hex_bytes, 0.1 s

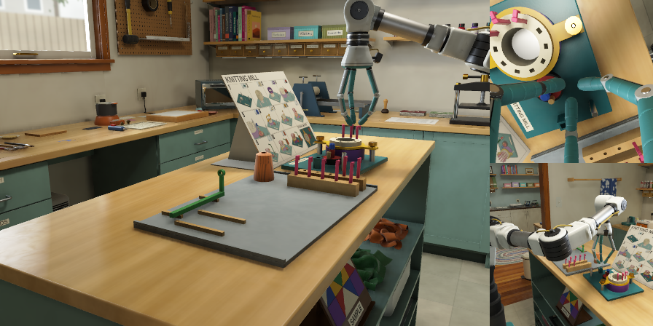R 306 171 1243, 2 100 0, 3 0 -100, 18, tips 0 -15 199, 13 8 199, -13 8 200. Camera 311, 0 23 97, 100 1 0

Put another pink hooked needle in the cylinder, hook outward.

75992D7FF80F7F570CE5E800800800800800800800800800
